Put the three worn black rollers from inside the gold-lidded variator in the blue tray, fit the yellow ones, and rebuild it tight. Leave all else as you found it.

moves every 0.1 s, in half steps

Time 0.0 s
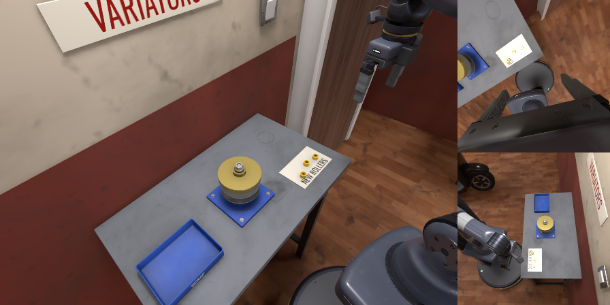C545 R582587382500600500586500552110e603524300

R500500500500500500460
R479502494500518500460
R444504484500546500460
R411508478500570500460
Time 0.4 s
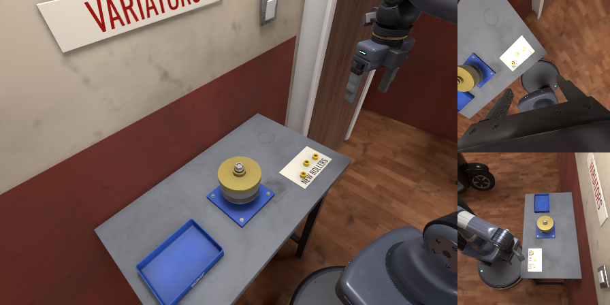C545 R574588380501600500595500530087e603524300

R391510474501586502460
R383512472501594502460
R382512471499596503460
R379514470499598503500
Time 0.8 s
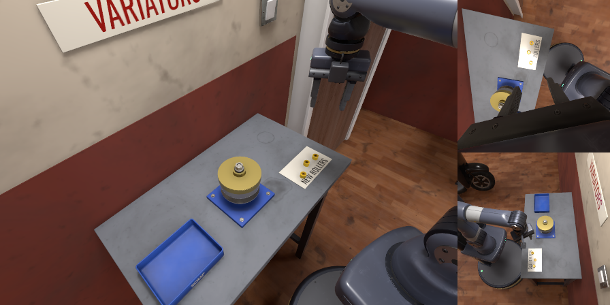C545 R549590373501600500593500462051e600524304

R379514470499598503500
R379514470499598503500
R380516472499598503500
R380518472499598503500
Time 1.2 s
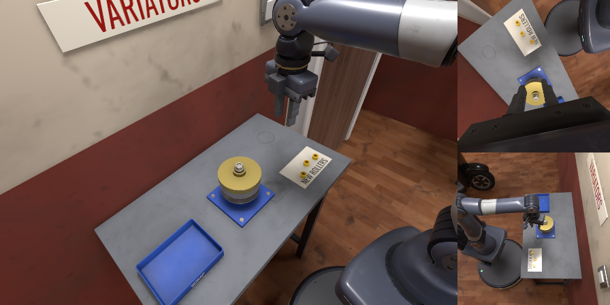C545 R523594367500600500543500410033e589526312

R382520471498596501500
R396524473498586501500
R416528479499574503500
R451522487501548502500
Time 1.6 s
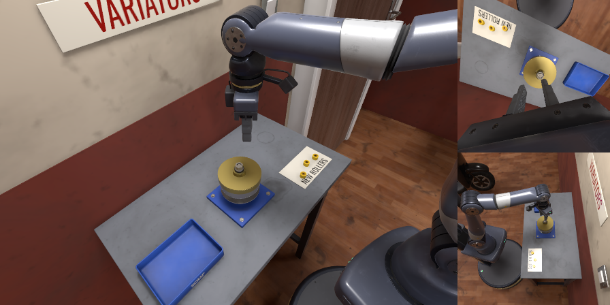C545 R502599361500600500485500401033e575531317

R479510494501522502500
hold
hold
hold
hold
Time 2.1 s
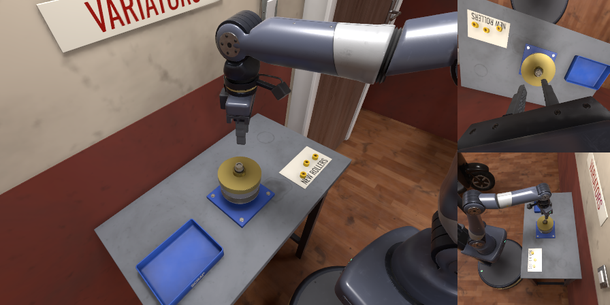C545 R501600361500600501480500402033e573531317

hold
R506498501
hold
hold
R502504499500496500500
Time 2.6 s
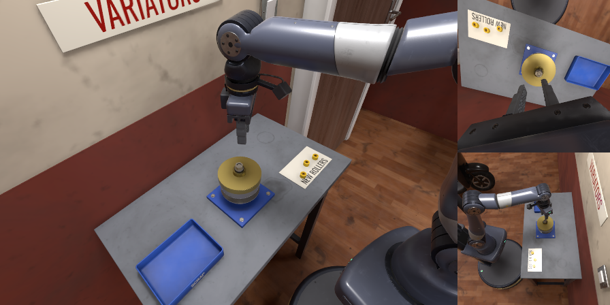C545 R501600361500600501481500402033e573531317

R497536495500476500500
R491570489499452498500
R487590487499440498500
R487590487498442501500
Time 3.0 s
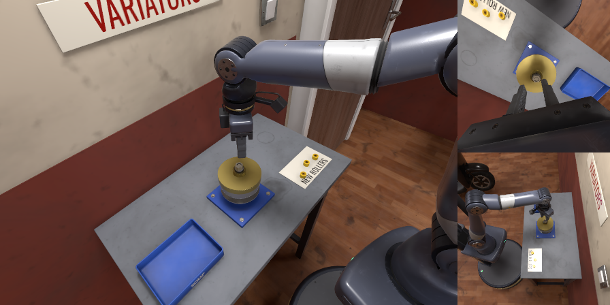C545 R499613359501600500510500401033e570533319

R493570493498464501500
R498546497500484500500
R502522499
hold
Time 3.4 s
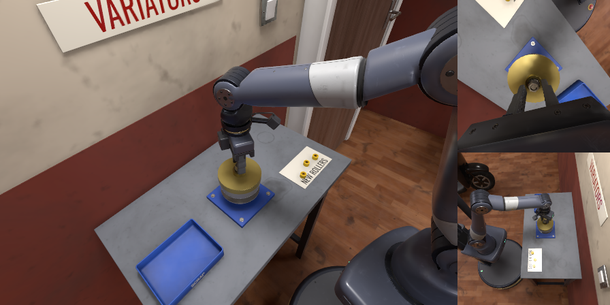C545 R498624358501600500528499404033e566535320

hold
R503498501
R503498501501500502467
hold
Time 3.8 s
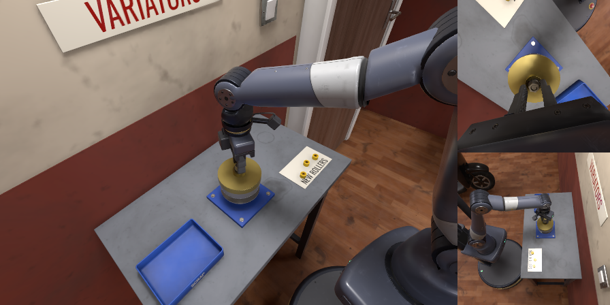C545 R498624358500600500527500404024e567534320

R502498499500496500500
R502500499500486500500
R503500501500472500500
R503500501500448500500
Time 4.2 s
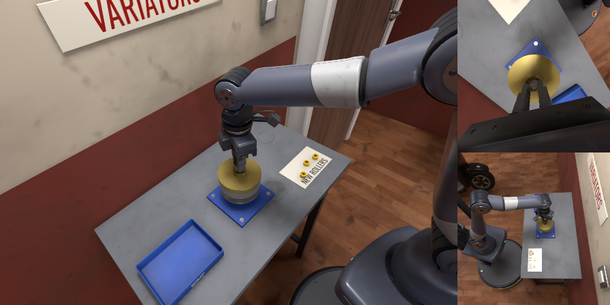C545 R498624358500600500542500409018e567534320

R503500501500422500500
R503500501500404500500
R503500501500396500500
R502500499500392500500
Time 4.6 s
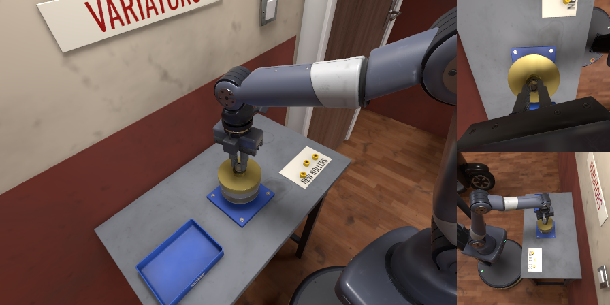C545 R498624358500600500591500460018e567534320

R502500499500392500500
R502500499500392500500
R503500501501392502500
R503500501501390502500
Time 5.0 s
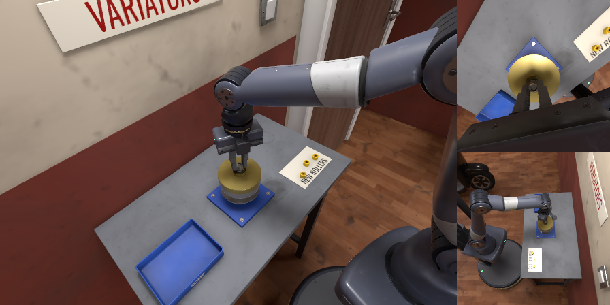C545 R498624358500600500593500538018e567534320

R503500501500390500500
R503500501500390500500
R503500501500392500500
R503500501500390500500
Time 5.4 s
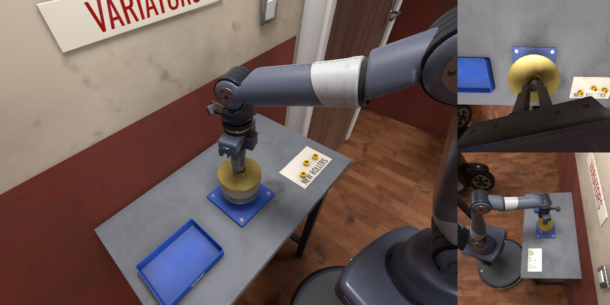C545 R498624358500600499535501594018e567534320

R503500501501392502500
R503500501501392502500
R503500501503390501500
R503500501503392501500
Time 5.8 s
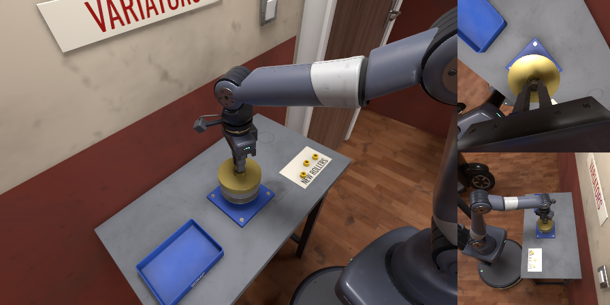C545 R498624358500600499457500590018e567534320

R503500501503392501500
R503500501501392502500
R503500501501392502500
R503500501503392501500
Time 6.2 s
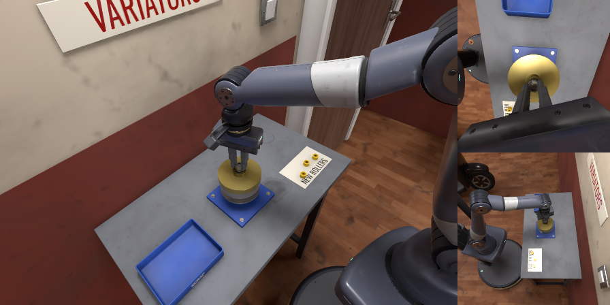C545 R498624358500600499405500531018e567534320

R503498501503390501500
R503498501501392502500
R503496501500392500500
R503494501501392502500
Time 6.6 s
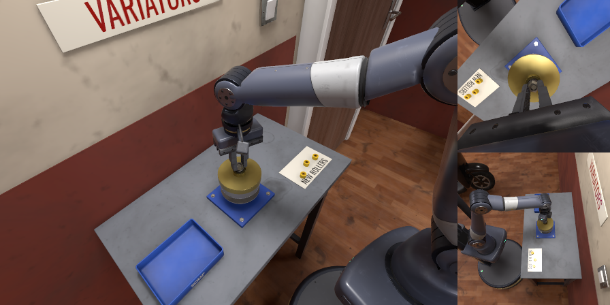C545 R498624358500600499412500452018e567534320

R503494501501400502500
R503494501501436502500
R503494501500476500500
hold
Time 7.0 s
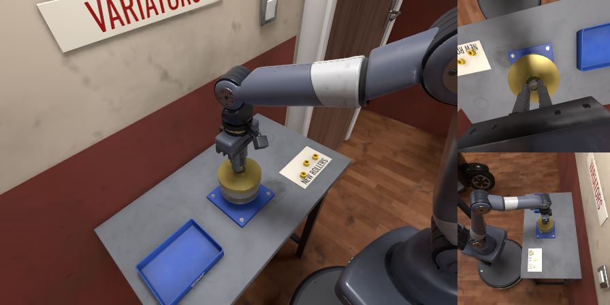C545 R498624358500600499437500423018e567534320

hold
R503494501501506502510
R503494501501518502509
R503498501500546500500
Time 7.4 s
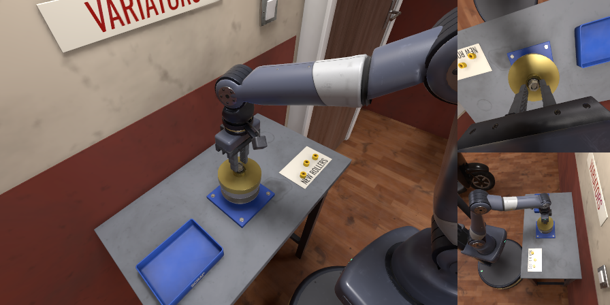C545 R498623358499600500429499429027e567534320

R502504499499574498500
R502504499499598498500
R503502501500612500500
R503500501500618500500
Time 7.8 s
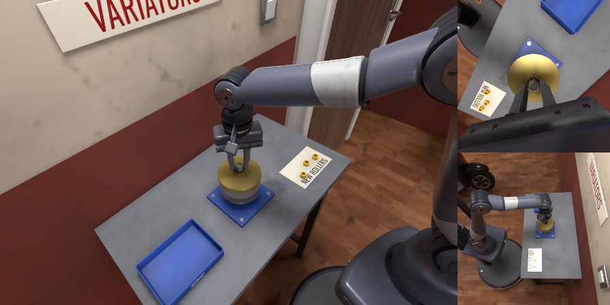C545 R498624358500600500400500497027e567534320

R502498499498616501500
R502498499498618501500
R504498499500618500500
R503500501500616500500
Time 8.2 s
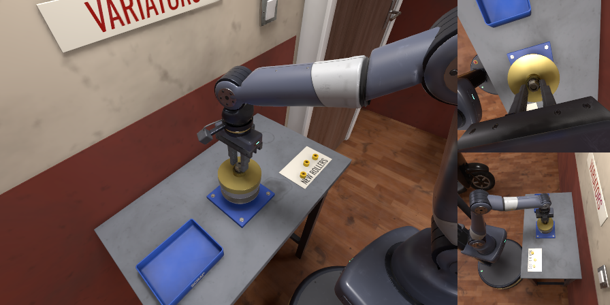C545 R498624358500600500433500575027e567534320

R502500499500616500500
R502498499497620499500
R503498501498618501500
R503498501500616500500
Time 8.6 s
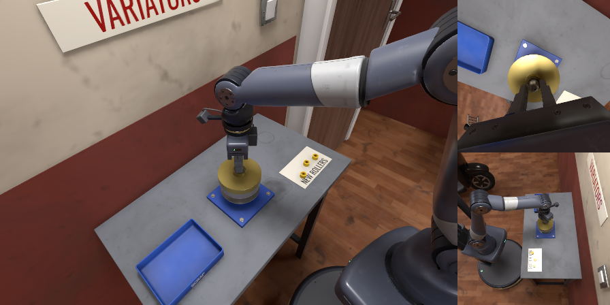C545 R498624358500600500516500599027e567534320

R503498501500620500500
R502500499500618500500
R503500501498618501500
R503498501498618501500
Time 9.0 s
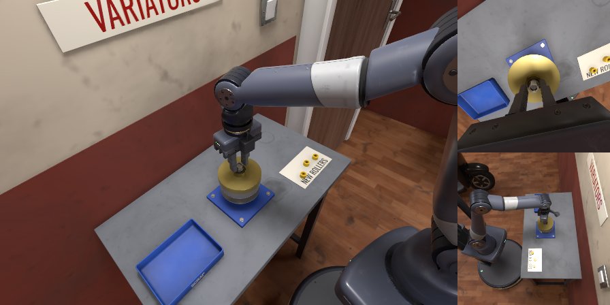C545 R498624358500600500586500550027e567534320

R503498501498618501500
R502498499500616500500
R502498499500618500500
R502498499500618500500
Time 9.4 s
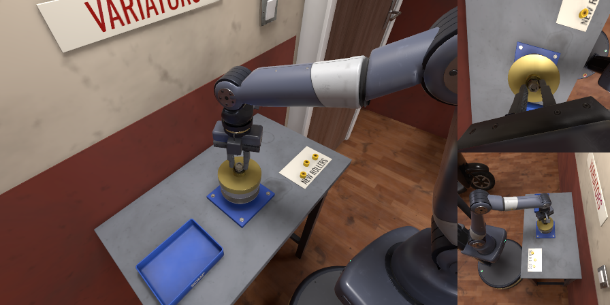C545 R498624358500600500594500466027e567534320

R503500501498620501500
R503500501498618501500
R503498501500610500500
R502498499500570500500
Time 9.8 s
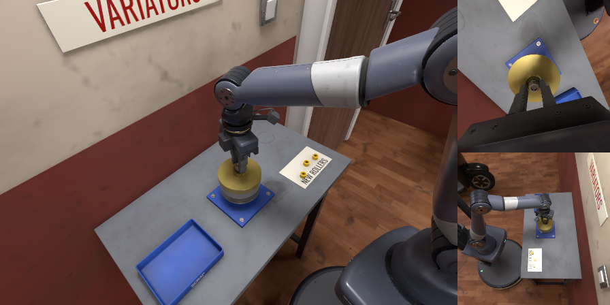C545 R498624358500600500540500408027e567534320

hold
hold
hold
R503498501500494500473
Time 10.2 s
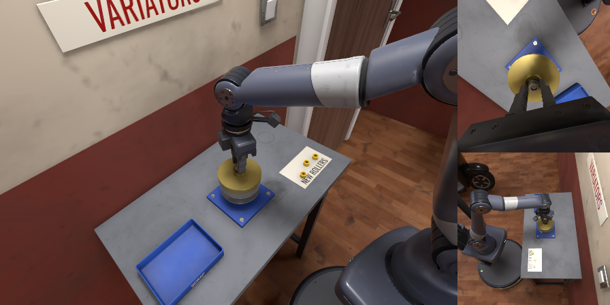C545 R498624358500600500536500407027e567534320

R504498499500484500500
R503498501500456500500
R503498501500424500500
R503498501500402500500
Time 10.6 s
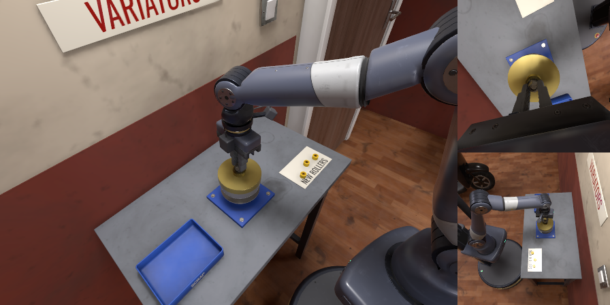C545 R498624358500600500570500429018e567534320

R503498501500388500500
R503498501501382502500
R503498501501382502500
R503498501501382502500
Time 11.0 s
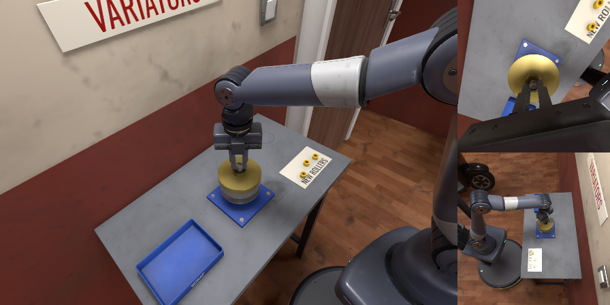C545 R498624358500600499600500508018e567534320

R503498501503384501500
R503498501503380501500
R503498501500380500500
R503498501500380500500
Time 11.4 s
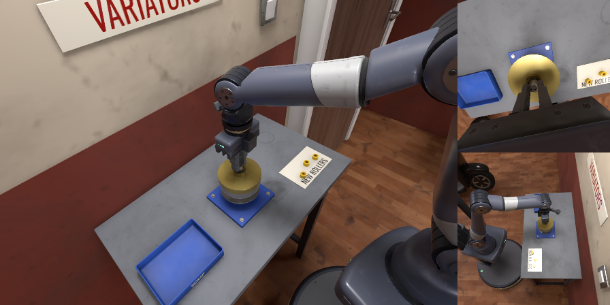C545 R498624358500600500557500582018e567534320

R504498499500382500500
R504498499500384500500
R503498501501380502500
R503498501501384502500
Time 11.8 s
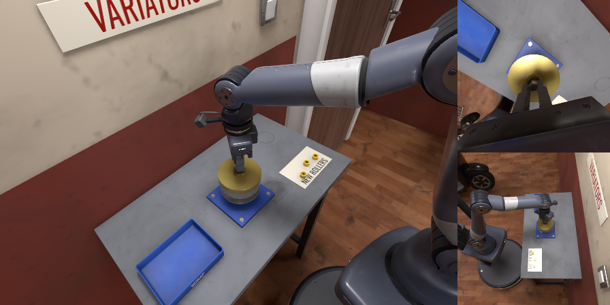C545 R498624358500600499473501596018e567534320

R503498501503382501500
R503498501503382501500
R503498501501380502500
R503498501501384502500
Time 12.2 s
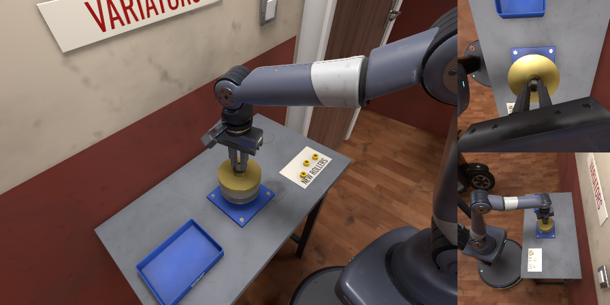C545 R498624358500600499409500541018e567534320

R503498501501384502500
R503498501503380501500
R503496501503380501500
R503494501501382502500
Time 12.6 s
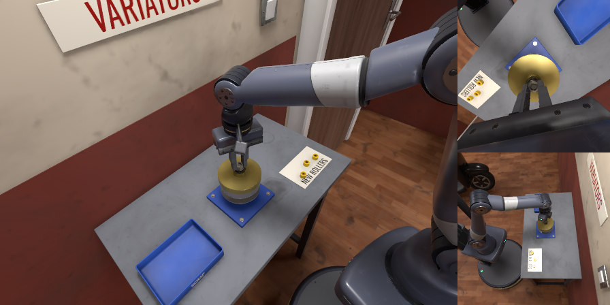C545 R498624358500600500411500455018e567534320

R503492501500390500500
R503492501500430500500
R503492501501474502500
hold
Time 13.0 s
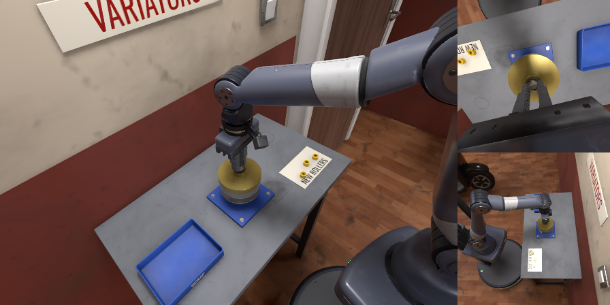C545 R498624358500600500437500422018e567534320

hold
R503492501500506500510
R503494501500518500509
R503496501500546500500
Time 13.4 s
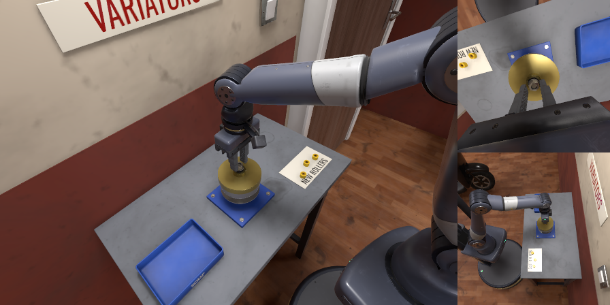C545 R498623358500600500429500429027e567534320

R503504498500574500500
R502504499500598500500
R502502499500612500500
R503500501498616501500
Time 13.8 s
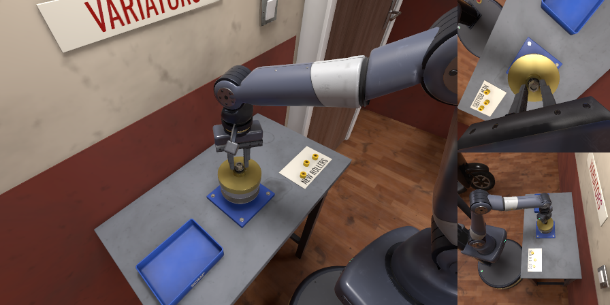C545 R498624358500600500400500497027e567534320

R504500499498616501500
R503498501500616500500
R502498499500616500500
R502500499500618500500
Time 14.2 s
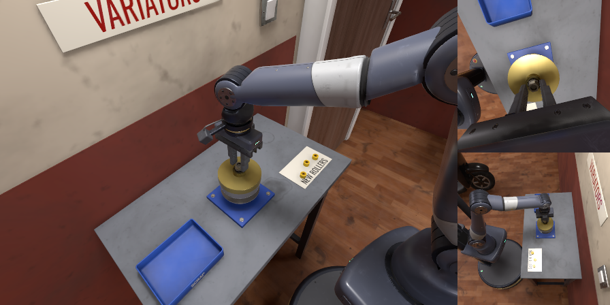C545 R498623358500600500433500575027e567534320

R503500501500620500500
R503498501498618501500
R502498499498616501500
R502498499498618501500
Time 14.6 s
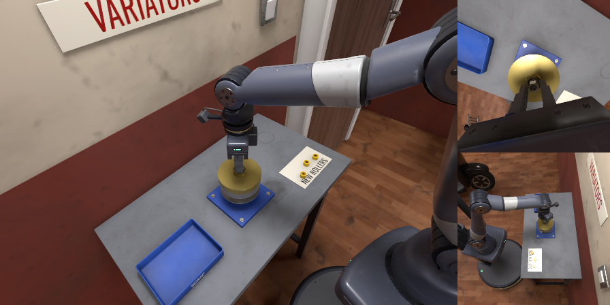C545 R498624358500600500515500599027e567534320

R503500501499618498500
R504498499499618498500
R503498501500616500500
R502498499501620502500
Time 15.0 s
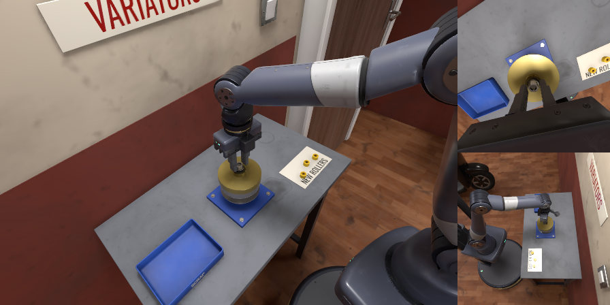C545 R498623358500600500580500561027e567534320

R502498499498620501500
R502498499498620501500
R503500501500616500500
R503500501500616500500
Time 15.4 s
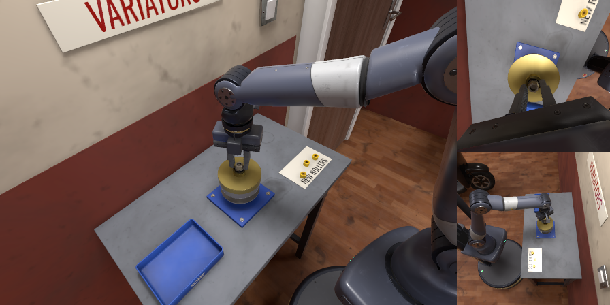C545 R498624358500600500594500466027e567534320

R503498501500618500500
R503498501500618500500
R502498499500610500500
R502498499500568500500
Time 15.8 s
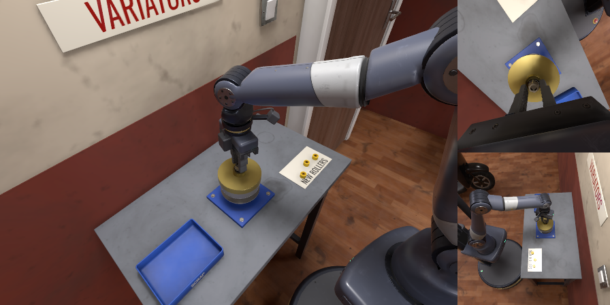C545 R498624358500600500540500408027e567534320

R503498501501526502500
hold
hold
R502500499500492500473
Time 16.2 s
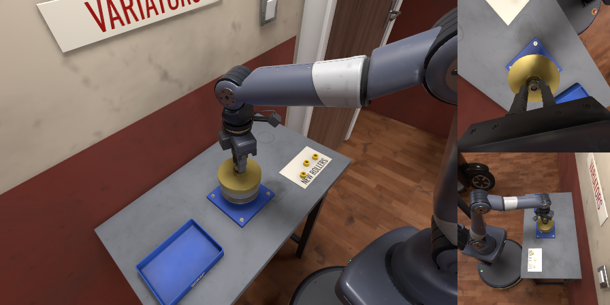C545 R498623358500600500536500407027e567534319

R502500499500482500500
R502498499500456500500
R502498499500426500500
R502498499500402500500
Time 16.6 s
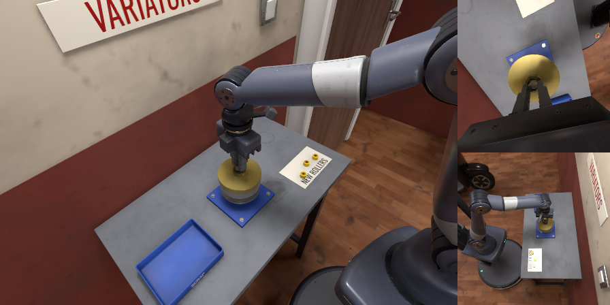C545 R498624358500600500570500429018e567534320

R503498501500388500500
R503498501500382500500
R503498501500382500500
R502498499500382500500
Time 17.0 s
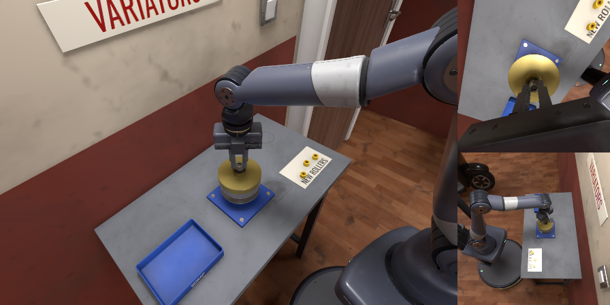C545 R498624358500600500600500509018e567534320

R502498499502382499500
R503498501502384499500
R503500501500382500500
R504500499500382500500
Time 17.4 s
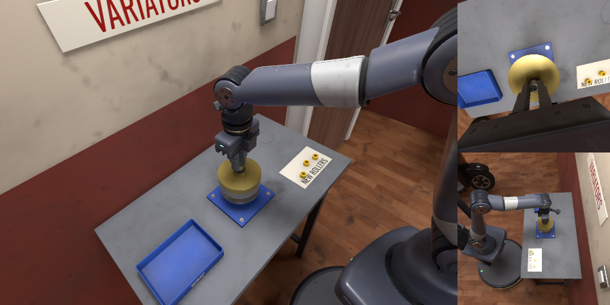C545 R498623358500600500558500582018e567534320

R504500499500382500500
R504500499500380500500
R503500501501382502500
R503500501501382502500
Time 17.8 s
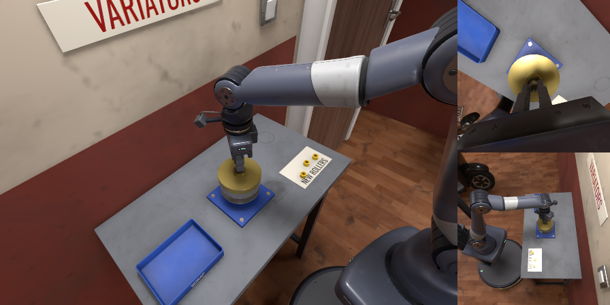C545 R498623358500600499473500596018e567534320

R503500501500380500500
R503500501500382500500
R503500501501382502500
R503500501501382502500
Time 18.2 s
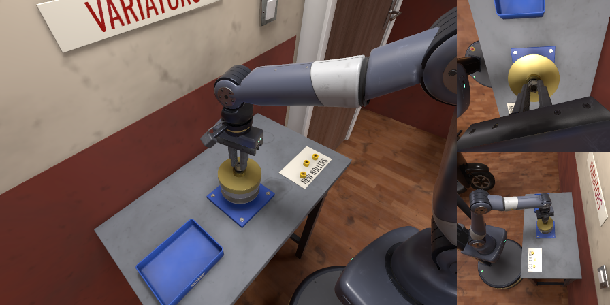C545 R498623358500600499408500540018e567534320

R503500501501380502500
R503498501501384502500
R503498501501382502500
R503496501501382502500
